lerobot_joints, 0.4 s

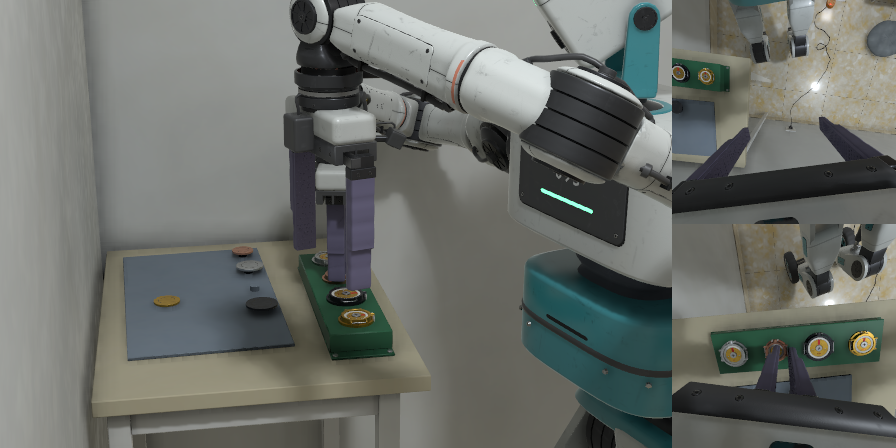R joints -30 79 47 137 -84 109 -110, 267 -378 851, 0 0 -100, 49 87 0, 17. L joints 117 6 -88 73 -65 102 -109, 440 -16 1013, 0 0 -100, 0 100 0, 128. Torso joints 234. Base. Camera 902 1015 1414, -39 -87 -31, -91 42 -1
{"right_j1.pos": -29.9, "right_j2.pos": 79.1, "right_j3.pos": 47.1, "right_j4.pos": 136.9, "right_j5.pos": -84.3, "right_j6.pos": 108.5, "right_j7.pos": -110.1, "right_grip.pos": 13, "left_j1.pos": 117.1, "left_j2.pos": 5.9, "left_j3.pos": -87.7, "left_j4.pos": 73.2, "left_j5.pos": -65.2, "left_j6.pos": 102.1, "left_j7.pos": -109.4, "left_grip.pos": 100, "t1.pos": 233.9, "forward.pos": 0.0, "left.pos": 0.0, "turn_left.pos": 0.0}

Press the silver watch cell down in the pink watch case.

{"right_j1.pos": -28.5, "right_j2.pos": 83.8, "right_j3.pos": 46.2, "right_j4.pos": 133.3, "right_j5.pos": -81.7, "right_j6.pos": 106.6, "right_j7.pos": -111.7, "right_grip.pos": 13, "left_j1.pos": 117.1, "left_j2.pos": 5.9, "left_j3.pos": -87.7, "left_j4.pos": 73.1, "left_j5.pos": -65.2, "left_j6.pos": 102.1, "left_j7.pos": -109.4, "left_grip.pos": 100, "t1.pos": 233.8, "forward.pos": 0.0, "left.pos": 0.0, "turn_left.pos": 0.0}
